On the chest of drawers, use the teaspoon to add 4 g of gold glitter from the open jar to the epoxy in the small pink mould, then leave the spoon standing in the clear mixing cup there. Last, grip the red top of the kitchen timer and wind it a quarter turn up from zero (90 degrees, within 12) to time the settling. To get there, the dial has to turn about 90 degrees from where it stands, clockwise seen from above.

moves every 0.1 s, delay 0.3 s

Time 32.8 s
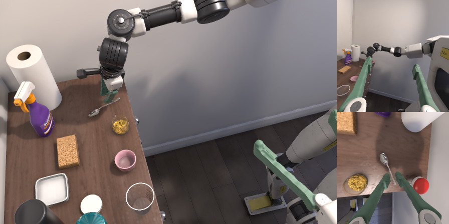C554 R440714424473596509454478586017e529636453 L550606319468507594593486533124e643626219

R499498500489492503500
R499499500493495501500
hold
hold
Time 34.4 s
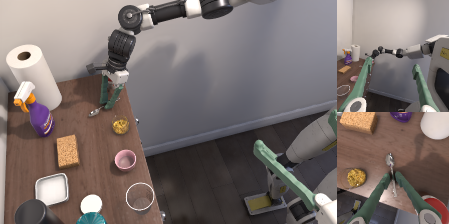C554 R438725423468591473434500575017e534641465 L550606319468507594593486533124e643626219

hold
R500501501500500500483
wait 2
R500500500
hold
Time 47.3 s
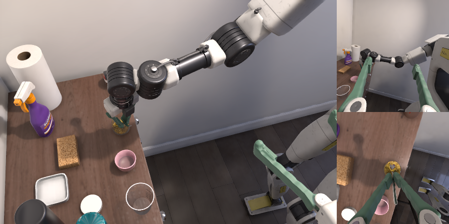C554 R458713395488598514577500564004e545653424 L550606319468507594593486533124e643626219

hold
hold
hold
hold
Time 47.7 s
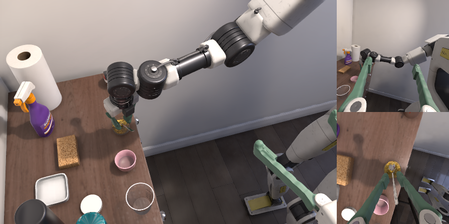C554 R458713395488598514577500564024e545653424 L549606319468507594593486533124e643626219

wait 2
R502498497504500503500
R504496494508500507500
R507496491512500510500
R510496489515500512500
R511497488517500514500
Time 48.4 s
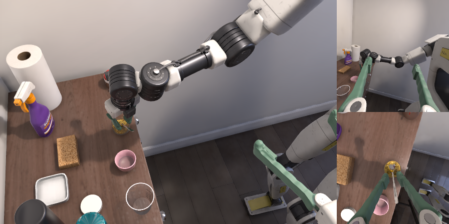C554 R458713394485597518577500564024e545653424 L549606319468507594593486533124e643626219

R511498488517500514500
R510499489515500512500e494492496
R507499492511500509500
R504500496506500505500
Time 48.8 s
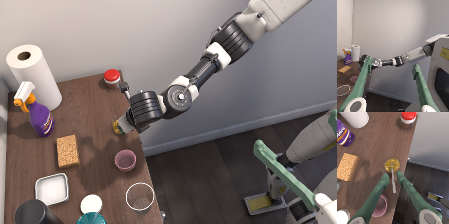C554 R462711389466585540577500564024e544653427 L550606319468507594593486533124e643626219

hold
R501500499501500500500
hold
hold
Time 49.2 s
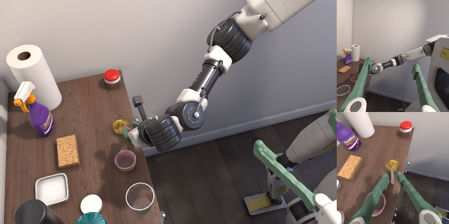C554 R465711386456574552577500564024e542650425 L550606319468507594593486533124e643626219

hold
hold
hold
hold
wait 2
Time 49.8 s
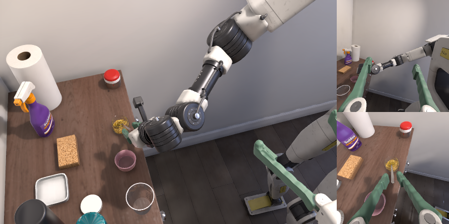C554 R465711386456573552577500564024e542650424 L550606319468507594593486533124e643626219

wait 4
R500500500500500500476
hold
hold
hold
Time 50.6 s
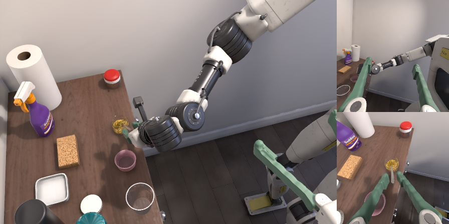C554 R465711386456573552577500564024e542650424 L550606319468507594593486533124e643626219

hold
hold
hold
hold
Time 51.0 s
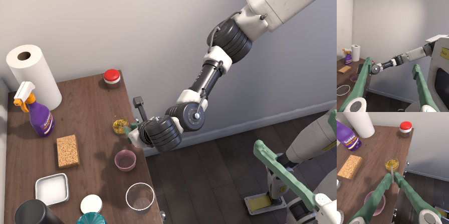C554 R465711386456573552577500564007e542650424 L550606319468507594593486533124e643626219

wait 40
R500496501496499497500
R500491501493498494500
R500487503490497491500
R499484505488495489500
R499483506488494489500
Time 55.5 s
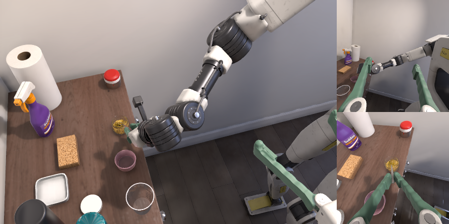C554 R465710386457575550576500565007e542650426 L549606319468507594593486533124e643626219

R500483506489493489500
R500483505490492489500
R499484506491491489500
R499488506492490489500
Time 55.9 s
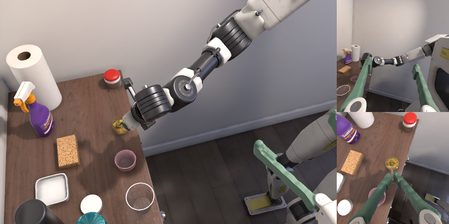C554 R465703388467589533571500570007e545654432 L550606319468507594593486533124e643626219

R499492507492490489500
R498494507492490489500
R497495507493490488500
R495496506493492487500
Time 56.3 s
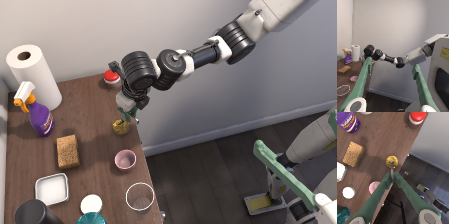C554 R465697391480597515561500580007e548657430 L550606319468507594593486533124e643626219

R493499505493495487500
R495505503495497491500
R498511501498499496500
R502512500501500502500
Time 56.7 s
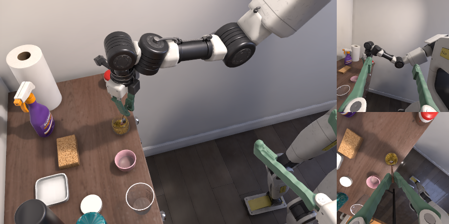C554 R464694394498600501548500588007e545653424 L550606319468507594593486533124e643626219

R504510498503500507500
R507508497506500511500
R508506496508500514500
R508506496508500516500
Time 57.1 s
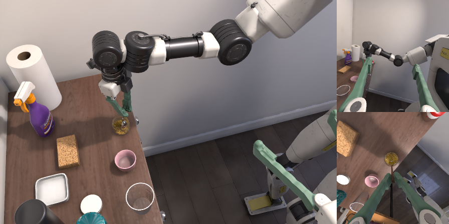C554 R462698394506600497546500589007e542649422 L549606319468507594593486533124e643626219

R508507496507500516500
R506508497507500515500
R505510497508500515500
R503510498508500515500
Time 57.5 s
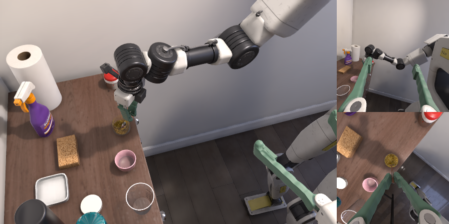C554 R465701393488599507546499589007e551660429 L549606319468507594593486533124e643626219

R502510499507500515500
R499511500507500514500
R499511500507500513500
R502509499506500513500
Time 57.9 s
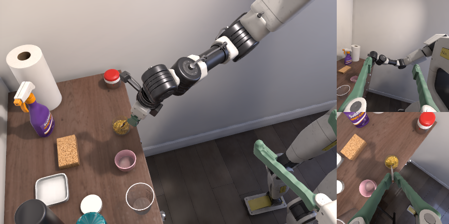C554 R468705391462590521546499589007e553663442 L550606319468507594593486533124e643626219

R505507497506499513500
R507505497507499513500
R507505497508500513500
R507505497508501514500
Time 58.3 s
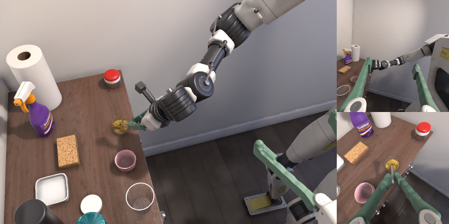C554 R468709391445579529547500588007e547658450 L550606319468507594593486533124e643626219

R506504497508500515500
R506503497509500515500
R507503497509500515500
R505501497508500515500
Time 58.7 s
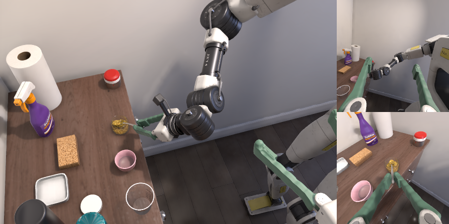C554 R471712390428558537546500589007e538648448 L550606319468507594593486533124e643626219

R503498497508500515500
R502489492506499512500
R503482484505497509500
R505482471503494505500
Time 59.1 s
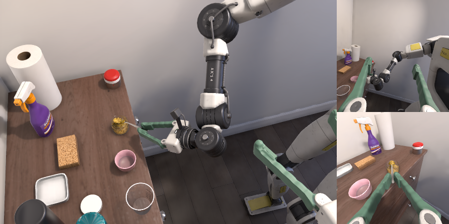C554 R474713389416534543546500589007e535644435 L549606319468507594593486533124e643626219

R509487461501492501500
R513492456500491500500
R516498456500490499500
R519506460500491499500
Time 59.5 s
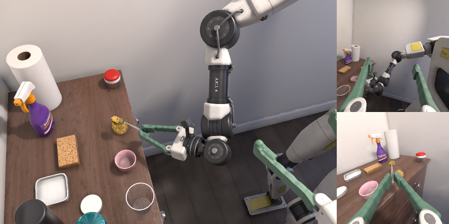C554 R475707381410518540541500591007e535641424 L549606319468507594593486533124e643626219

R518512466499493500500
R513515478499495500500
R506514490
R502509498
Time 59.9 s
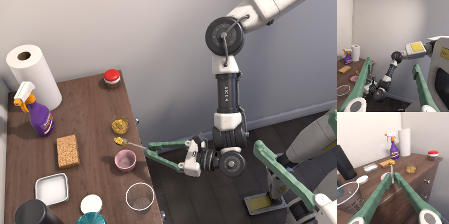C554 R482706362406519528528499596007e538640415 L549606319468507594593486533124e643626219

hold
R500501500
hold
hold
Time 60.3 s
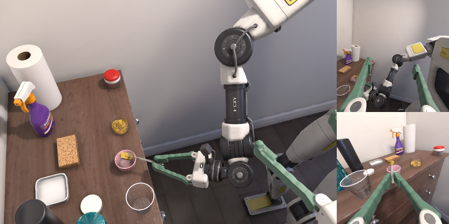C554 R486711356405518524524500597007e543644410 L550606319468507594593486533124e643626219

R501498499495500499500
R501497498489500497500
R500496499483500495500
R500495500479500494500
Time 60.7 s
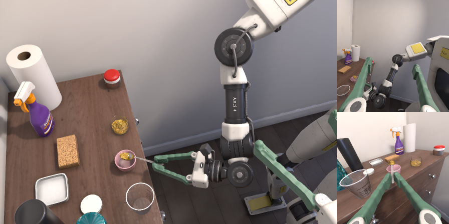C554 R486712356405519523524500597007e543644410 L550606319468507594593486533124e643626219

R500494500477500494500
R500495501476500494500
R499495502476500493500
R498494503476500493500
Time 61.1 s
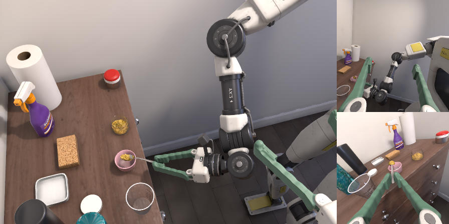C554 R486710356406531517524522594007e537641417 L550606319468507594593486533124e643626219

R498494505476500494500
R498494507476499494500
R498494507475499493500
R497494508475500493500e503506543
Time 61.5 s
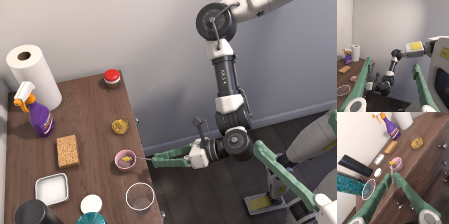C554 R486707356411545503529552580007e531638431 L550606319468507594593486533124e643626219

R497495510476500494500e508510545
R497491510477500495500
R498475506485500497500
R500459500494499499500
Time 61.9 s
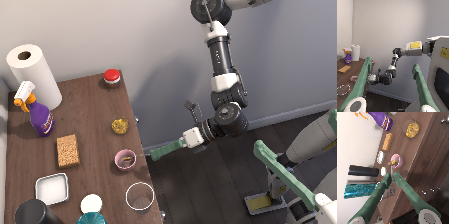C554 R485704359416552484536575556007e530638449 L549606319468507594593486533124e643626219

R502451495499499499500
R504452492502499499500
R504462492506499498500
R503473495508498497500
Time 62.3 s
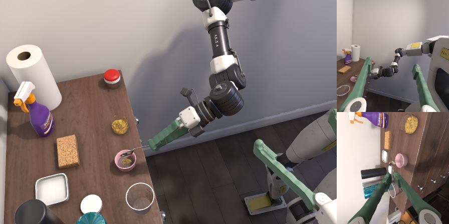C554 R484694362419552472540583538007e532638464 L549606319468507594593486533124e643626219

R503478496509497497500
R500481500511496497500
R497490507515495495500e522527480
R495498514517494494500
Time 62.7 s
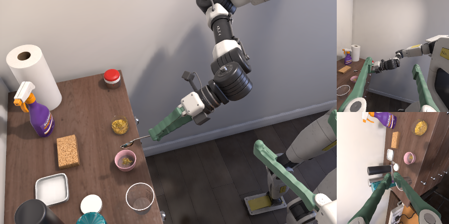C554 R487677359422557474543578545007e537646464 L549606319468507594593486533124e643626219

R491501521519494493500
R488505528521493491500
R485509532522493489500
R484512534522493489500
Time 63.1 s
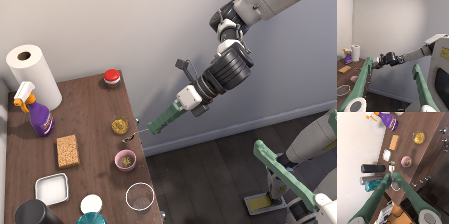C554 R486672362429568481544563564007e549659455 L550606319468507594593486533124e643626219

R482515537521492488500
R482520538520492488500
R484526533516494490500
R487528526512496493500
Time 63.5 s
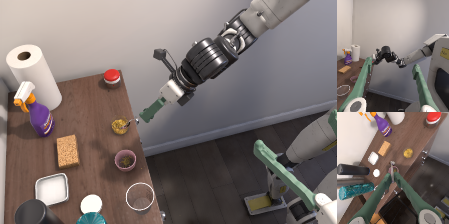C554 R480675376443582498543532585007e554664446 L550606319468507594593486533124e643626219

R493525516507497496500
R497519506
R499510501501500500500
hold
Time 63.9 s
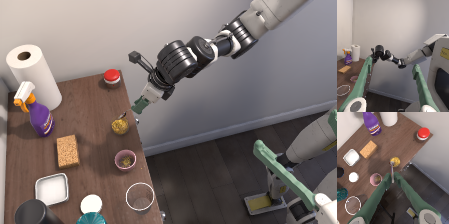C554 R473685389455588513537505593007e553663444 L549606319468507594593486533124e643626219

R500500500
hold
hold
R500499500
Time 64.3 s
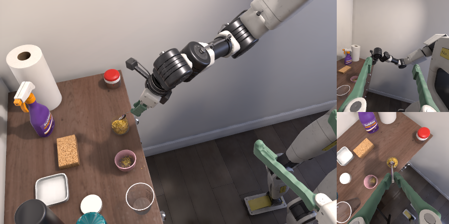C554 R472691392457589517536499593007e554664445 L550606319468507594593486533124e643626219

R499499500500500499500
R497500500500500495500
R494500500500501490500
R491501500500502486500
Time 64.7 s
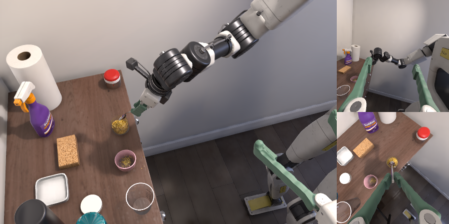C554 R472691392457589517536500593007e554664445 L550606319468507594593486533124e643626219

R490502500500502483500
R489502501500501482500
R488503502499501482500
R488504502499502483500
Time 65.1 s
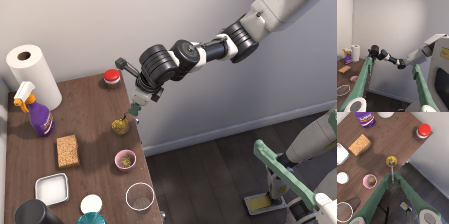C554 R470692392467593517536496593007e552661436 L550606319468507594593486533124e643626219

R489504502499502485500
R491506500500501488500
R494510498503501491500
R497511497505501494500
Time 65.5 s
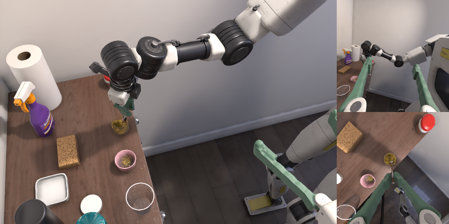C554 R464693393499599516536485592007e542649423 L550606319468507594593486533124e643626219

R498510497506500497500
R499510496506500498500
R500509497506500499500
R501506499506498503500
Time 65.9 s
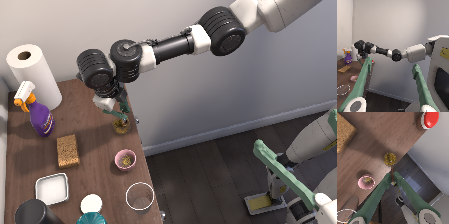C554 R461697392515597520535476591007e533633416 L549606319468507594593486533124e643626219

R503504499506497507500
R506505499507496508500
R506505500508494510500
R507506500509492512500
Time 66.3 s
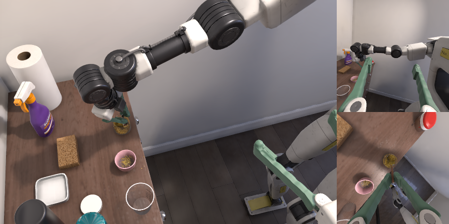C554 R461701391515594529534467588007e530625411 L549606319468507594593486533124e643626219

R508508501508491512500
R507508502507490512500
R506507503502493514500
R505507504497498516500
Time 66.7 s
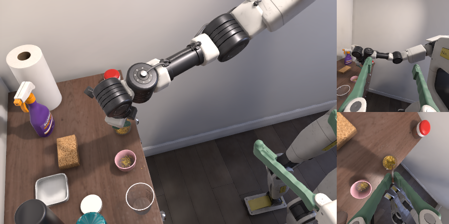C554 R464703391497591541531462587007e538641417 L549606319468507594593486533124e643626219

R505507505494500517500
R504507504493501516500
R504506503491501515500
R503506503490501515500
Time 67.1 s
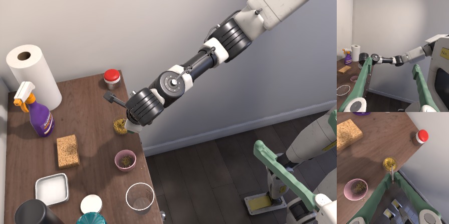C554 R466706391475587544530464588007e544653430 L550606319468507594593486533124e643626219

R504506503492500515500
R506505502495499515500
R507504500499498514500
R507504500502498514500
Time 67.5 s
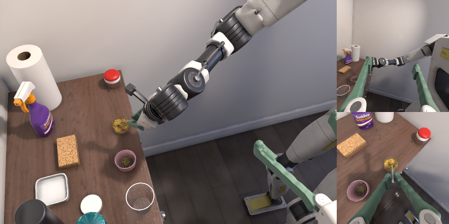C554 R468708393455582534538483591007e548659447 L550606319468507594593486533124e643626219

R506504499503498514500
R506505499504498514500
R506504498505499514500
R506504497506499514500
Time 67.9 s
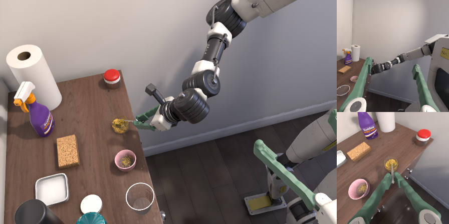C554 R471710393433569529538498593007e543653458 L550606319468507594593486533124e643626219

R505503496506500515500
R504503496507500517500
R504499495507500516500
R505491495506500514500
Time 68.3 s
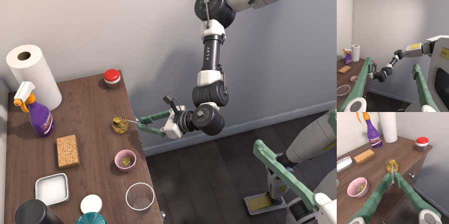C554 R473712393420552530536500593007e533642453 L549606319468507594593486533124e643626219

R508487490504499511500
R515494476502496506500
R519500462501494502500
R518502455500495500500
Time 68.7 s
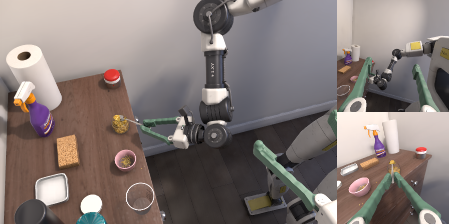C554 R475712391410527534535500594007e531638437 L549606319468507594593486533124e643626219

R515501453500496499500
R512501454500496499500
R508501459500496500500
R505503471
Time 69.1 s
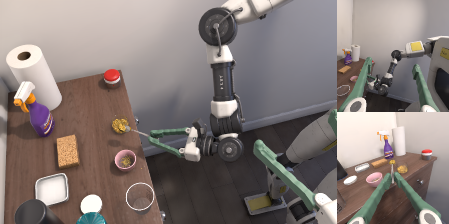C554 R483710376406519528528500596007e534640424 L550606319468507594593486533124e643626219

R503506483
R501504492
hold
R500500500499499499500
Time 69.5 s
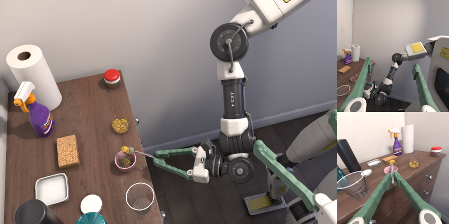C554 R486710360405519524524499597007e541643412 L550606319468507594593486533124e643626219

hold
R500500501500500500500
hold
R500500500
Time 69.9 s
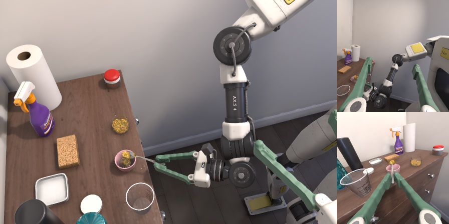C554 R487712357405520523524500597007e542643411 L550606319468507594593486533124e643626219

hold
hold
R501498500499500497500
R501495500498500492500
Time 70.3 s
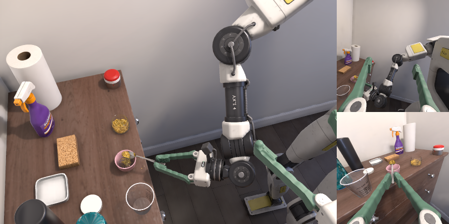C554 R487712357405520523523500597007e542643411 L550606319468507594593486533124e643626219

R500490500496500486500
R500487500494500481500
R499486500493500480500
R497488501493500481500
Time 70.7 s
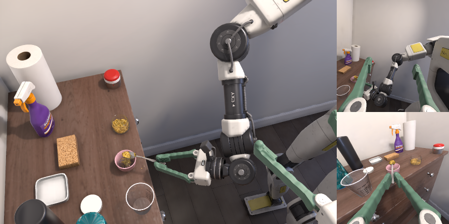C554 R487711357406526523523500597007e540643414 L550606319468507594593486533124e643626219

R496488501494500483500
R495488501495500485500
R494489501495500486500
R493490502495500486500
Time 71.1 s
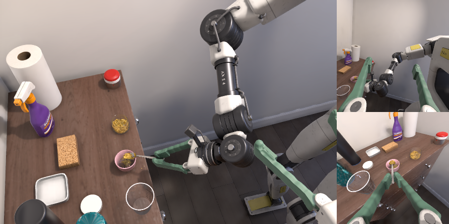C554 R487705357419555519524502597007e537646430 L550606319468507594593486533124e643626219

R492490502495500485500
R492490502495500485500
R491490503495501485500
R489490504495501485500
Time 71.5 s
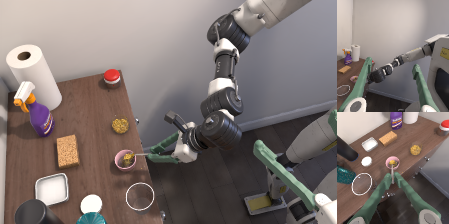C554 R484700357435575513525504597007e545655436 L549606319468507594593486533124e643626219

R487491504494500484500
R485491505494501482500
R484490506494501480500
R484484506495501483500
